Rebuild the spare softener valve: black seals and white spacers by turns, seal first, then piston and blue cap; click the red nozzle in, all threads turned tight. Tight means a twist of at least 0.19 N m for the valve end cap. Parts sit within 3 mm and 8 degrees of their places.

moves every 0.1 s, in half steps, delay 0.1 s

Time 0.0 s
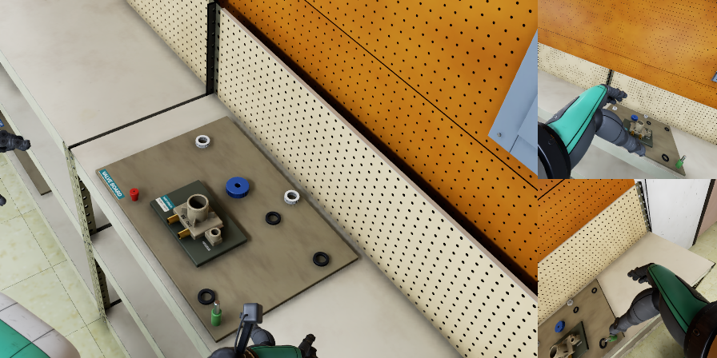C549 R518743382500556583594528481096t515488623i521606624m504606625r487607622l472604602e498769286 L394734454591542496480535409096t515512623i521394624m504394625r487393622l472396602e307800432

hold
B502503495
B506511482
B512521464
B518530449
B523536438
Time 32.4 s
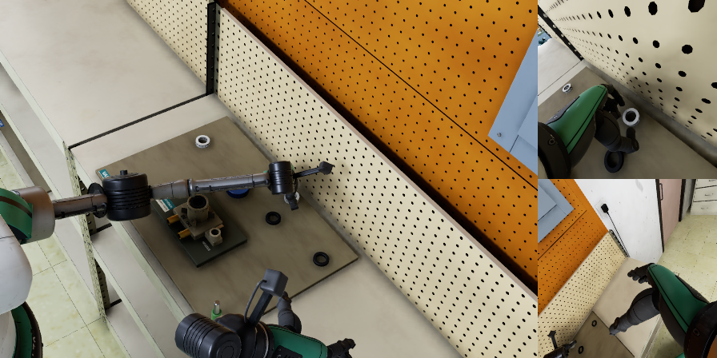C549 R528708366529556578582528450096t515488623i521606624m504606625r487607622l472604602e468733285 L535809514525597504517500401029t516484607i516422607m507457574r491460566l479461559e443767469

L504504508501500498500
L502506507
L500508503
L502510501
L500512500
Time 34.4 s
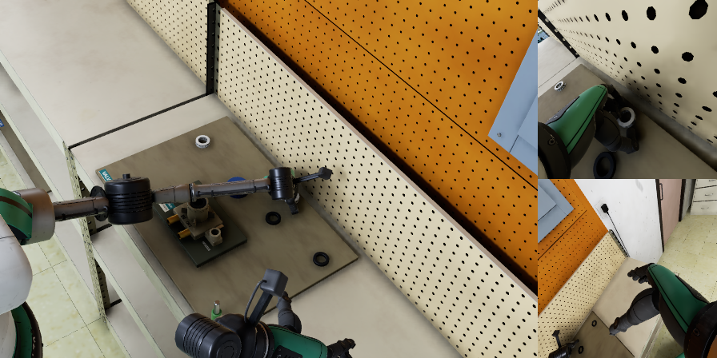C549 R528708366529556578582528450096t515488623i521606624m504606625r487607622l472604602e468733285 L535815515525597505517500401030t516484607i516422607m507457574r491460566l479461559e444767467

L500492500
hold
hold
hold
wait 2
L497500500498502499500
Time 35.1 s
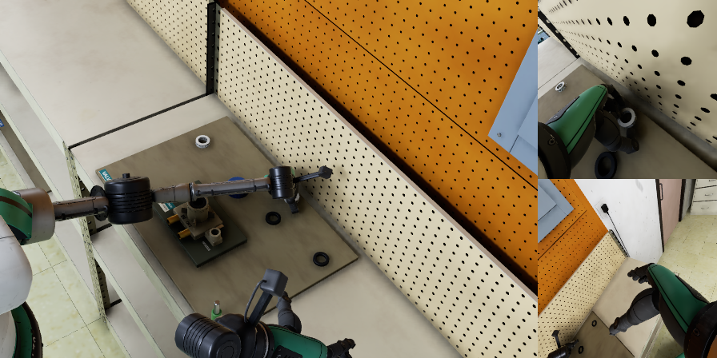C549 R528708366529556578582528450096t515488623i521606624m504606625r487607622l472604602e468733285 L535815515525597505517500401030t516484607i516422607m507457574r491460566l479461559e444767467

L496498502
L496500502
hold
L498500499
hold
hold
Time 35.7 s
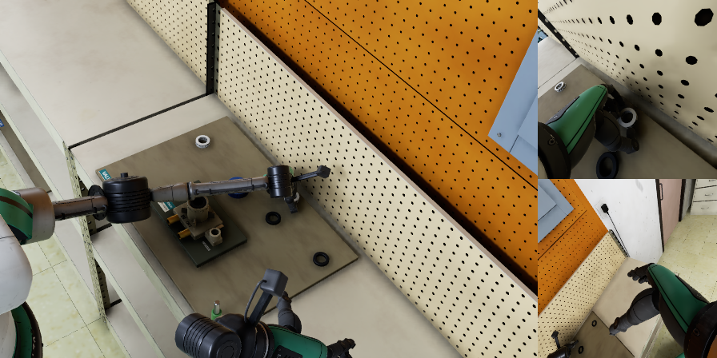C549 R528708366529556578582528450096t515488623i521606624m504606625r487607622l472604602e468733285 L535815516526596504516500401030t516484607i516422607m507457574r491460566l479461559e443768468

Lt500498500i500502501
Lt501495499i501505500
hold
Lt501495500i501505500
Li500505500
Li500505500
Lt500502500i500501500
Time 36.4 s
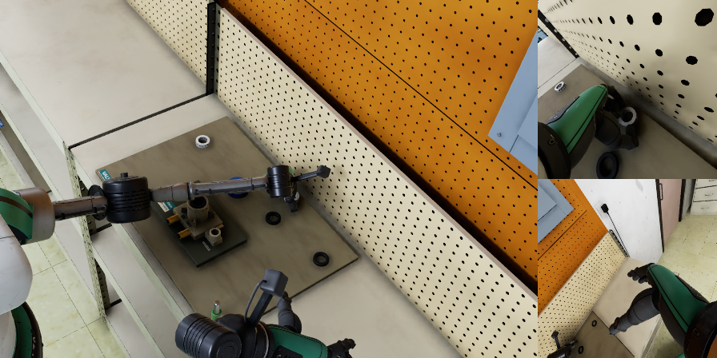C549 R528708366529556578582528450096t515488623i521606624m504606625r487607622l472604602e468733285 L535815516526596504516500401021t517479607i517428608m507457574r491460566l479461559e443768469

Lt499500499i500502499m500500499r500500499l500500499
Lt500496498i501503498m500500497r500500497l500500497
Lt500494498i501505498l501500497
L500498500m500500497r500500497
L500490500t501494499i501506499m500500497r499500497l501499498
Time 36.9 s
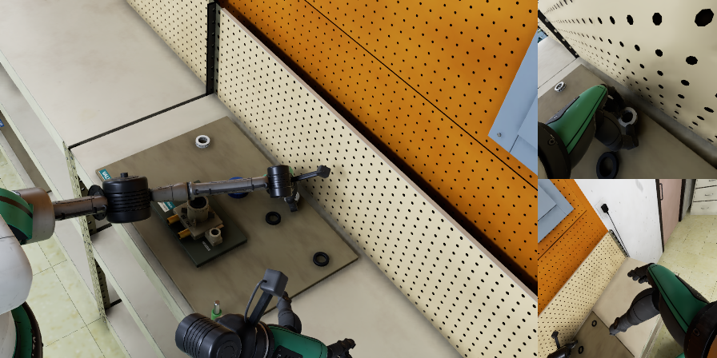C549 R528708366529556578582528450096t515488623i521606624m504606625r487607622l472604602e468733285 L535815516526596504516500401019t516478606i517430607m507457572r491460564l479461557e443768469

L500478500m500500497l500500498
L499470502m500500497r500500497l500500498
L499470502i501507498m500500497r500499497l500500498
L499480502
L498492499t500495498m500500497r500499497l500499498
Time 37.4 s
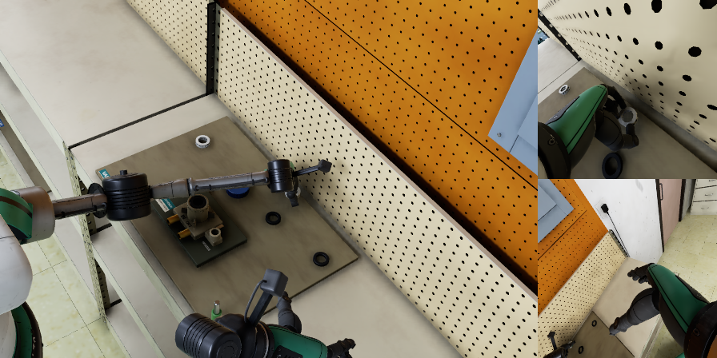C549 R528708366529556578582528450096t515488623i521606624m504606625r487607622l472604602e468733285 L535809516526596504516500401019t517478607i517430608m507457567r490460560l479461554e443767469

hold
hold
L491488495500502500500m500499498r500499499l500499499
L479474488500506500500
L458462479500514500500
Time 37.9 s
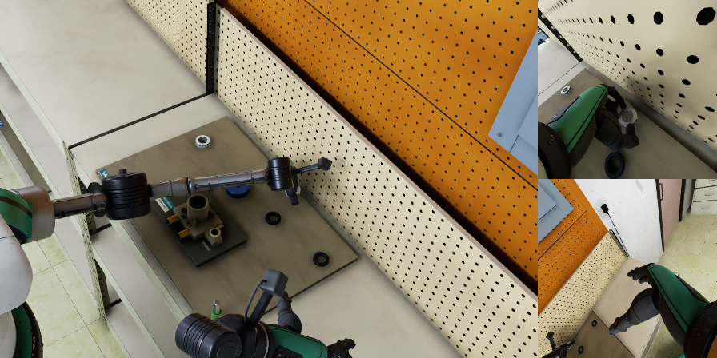C549 R528708366529556578582528450096t515488623i521606624m504606625r487607622l472604602e468733285 L534808515526596504516500401019t517477607i517430608m507456564r490459557l478459552e442767471

L439454474500522500500r499499499l500499499
L418450467500532500500
L405448461499542502500e390516578
L395454458497552500500e376500579
L388460457497558500500e364484572
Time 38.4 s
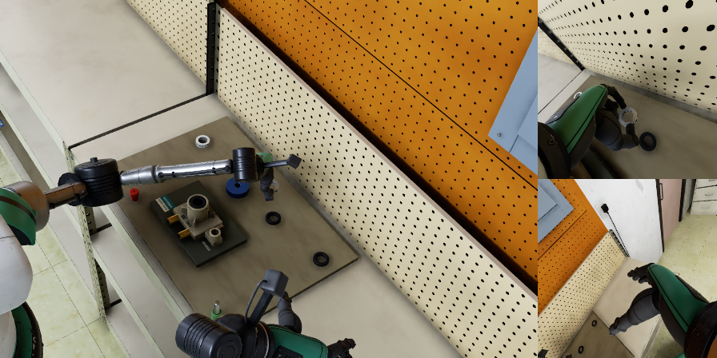C549 R528708366529556578582528450096t515488623i521606624m504606625r487607622l472604602e468733285 L518796507527596498493500400019t517477607i517430608m507456563r490458556l478458551e422775487

L383468456499558502500e356464563
L385472458499554502500e351430556
L404482466499542502500
L429488473499530502500
L446492477499522502500e417344507
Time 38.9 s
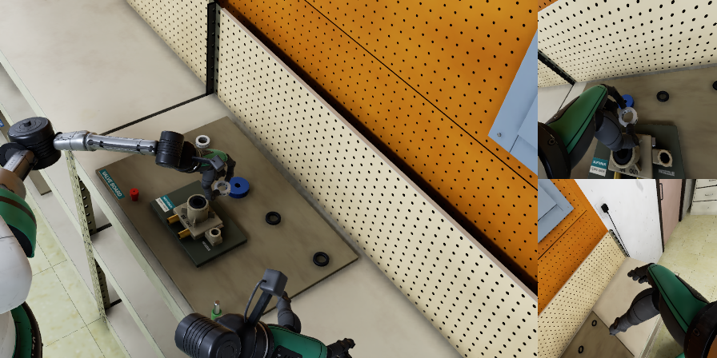C549 R528708366529556578582528450096t515488623i521606624m504606625r487607622l472604602e468733285 L490788496523596487449500414019t517477607i517430608m507456563r490458556l478458551e386762502

L448498478499518502500e431328490
L446504481497514500500
L451510491497508500500
L472514500
L491512505
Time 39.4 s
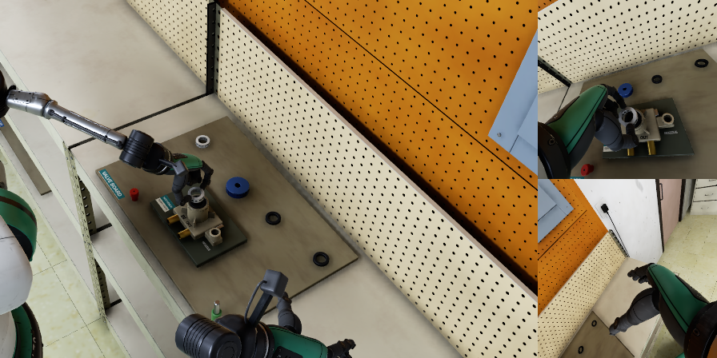C549 R528708366529556578582528450096t515488623i521606624m504606625r487607622l472604602e468733285 L476788491521596483437500422019t517477607i517430608m507456563r490458556l478458551e369727500

L501508506
hold
hold
hold
hold
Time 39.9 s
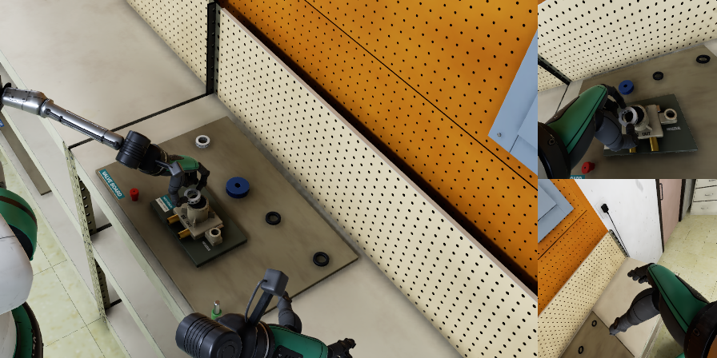C549 R528708366529556578582528450096t515488623i521606624m504606625r487607622l472604602e468733285 L475790492520596483437499422019t517477607i517430608m507456563r490458556l478458551e368726499

hold
hold
hold
L504500498
L508502496
L510504498
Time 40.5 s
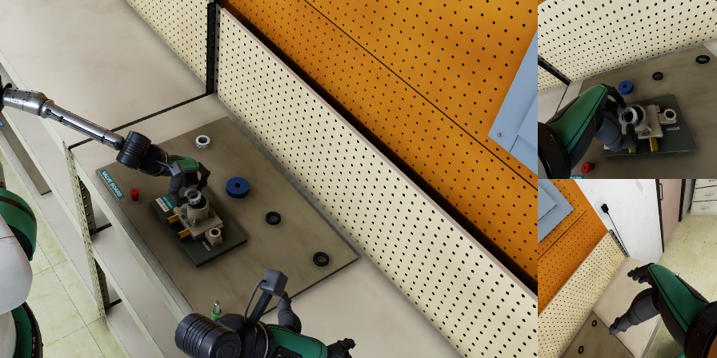C549 R528708366529556578582528450096t515488623i521606624m504606625r487607622l472604602e468733285 L476790491520596483437499422019t517477607i517430608m507456563r490458556l478458551e368726500

L510504498
L508506496
L507506498
L506506499
L504506501
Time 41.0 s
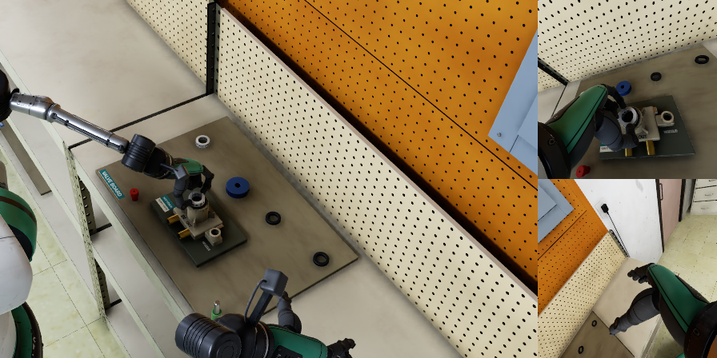C549 R528708366529556578582528450096t515488623i521606624m504606625r487607622l472604602e468733285 L478792491520596483437499422019t517477607i517430608m507456563r490458556l478458551e370731501

L503508503
L502510504
L502512504
L500500500t499495499m500499500r500499500
hold
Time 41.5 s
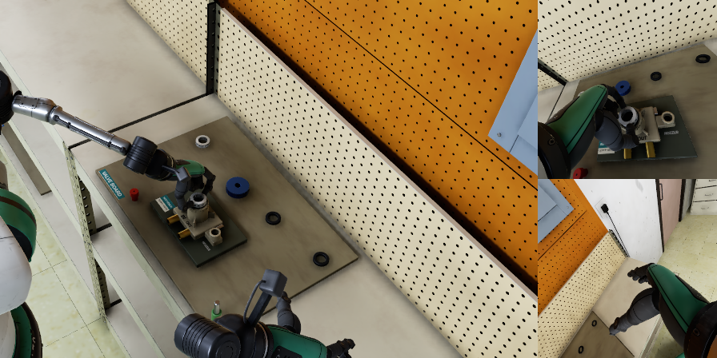C549 R528708366529556578582528450096t515488623i521606624m504606625r487607622l472604602e468733285 L479794491520596483437499422020t518477606i517430608m507456563r490458556l478458551e371733502

hold
hold
hold
hold
hold
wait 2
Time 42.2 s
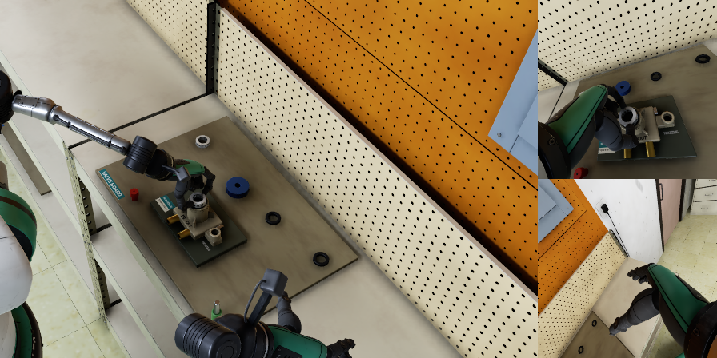C549 R528708366529556578582528450096t515488623i521606624m504606625r487607622l472604602e468733285 L479793491520596483437499422020t517477607i517430608m507455563r490457556l478458551e371732502

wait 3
L500500500500502500500t500497499i500504499
L500498500500504500500t500500501i500501500
L501494498506502508500t500501500i500499500
L501488498515500517500t500502500i500498500
L501486498521498522500t500502499i500498499
L500486500522498523500t500503500i500497500
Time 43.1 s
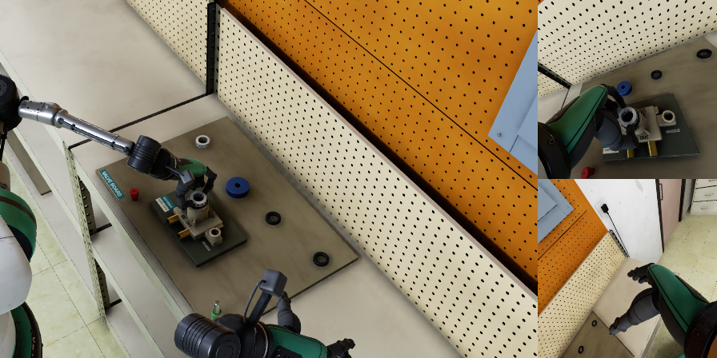C549 R528708366529556578582528450096t515488623i521606624m504606625r487607622l472604602e468733285 L479792491512599489436500423023t517479607i517428608m507455563r490457556l478458551e374738503

L497490500518498520500i500498500e555630493
L498492499510498513500t500501500m500501505r500500503l500501501e538570492
Lm500501506r500503506l501502505e519524495
Lm500500506r500501504l500502504
Lm500500506r500502506l501502506
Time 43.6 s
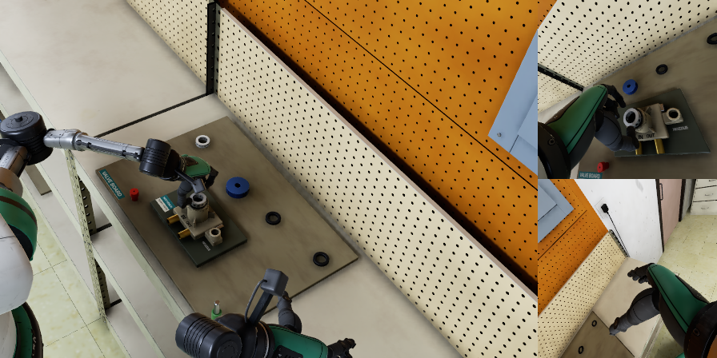C549 R528708366529556578582528450096t515488623i521606624m504606625r487607622l472604602e468733285 L478790491500600499437500422025t517481607i517426608m507456568r490459560l478460553e384762503

Li499499500m500501505r500501505
Lm500501504l501501504
hold
Lr500500501
hold
Lt500497500i500503500
Lt501492499i501508500
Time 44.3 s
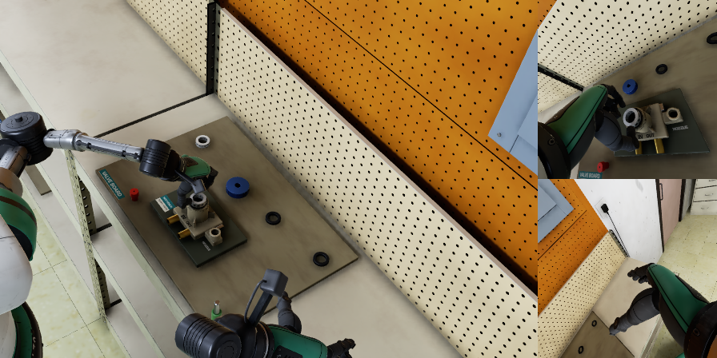C549 R528708366529556578582528450096t515488623i521606624m504606625r487607622l472604602e468733285 L478790491500600499437500422025t517481607i516425608m507456574r490460566l479461559e384762502

L500502500502500501500t501488499i502512500
Li501507500
L498502499i500505500
L498502499t499504500i500501499
L500502500t499504499i500504498m500500499r500500498l500499499
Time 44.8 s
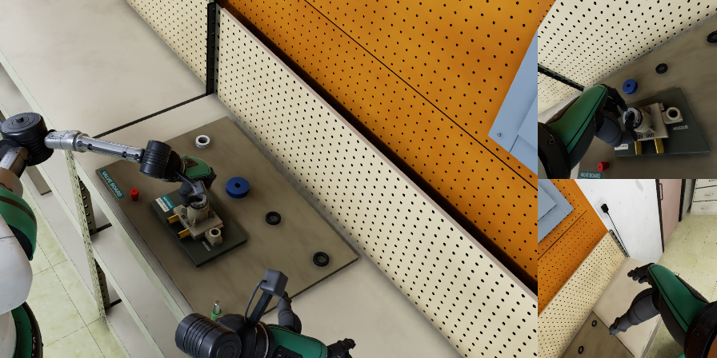C549 R528708366529556578582528450096t515488623i521606624m504606625r487607622l472604602e468733285 L478791491500600500437500422008t518470606i518436608m507456574r490460566l479461559e385762502

L500502500t500502500i500502500m500500501r500500501l500500501
L500502500t501497501i500501501r500500501l500500501
L500506500r500500501
L500512500t500499500i500501500
L500514500t500498499i501503499m500500499r500500499l501500499
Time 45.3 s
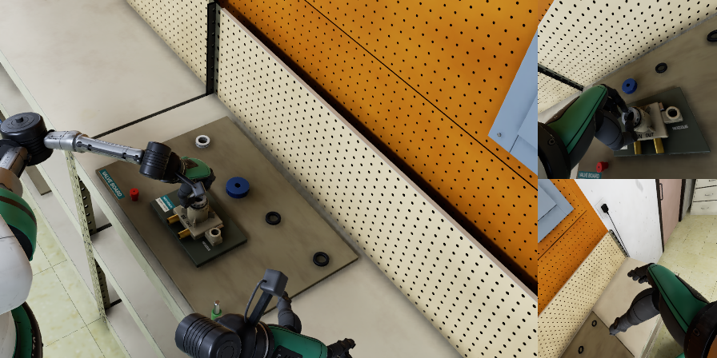C549 R528708366529556578582528450096t515488623i521606624m504606625r487607622l472604602e468733285 L478791491500600500437500422008t518471607i518438608m507457574r490460566l478461560e384762502

L500520500502500501500t500496499i501505498m500500497r500500497l501500497
L500524500t501495499i501505497
L500528500i500504499m500500497r500500497l501500497
L500530500i500500501m500500497r500500497l501499497
L500528500t500502503i499497503m500500497
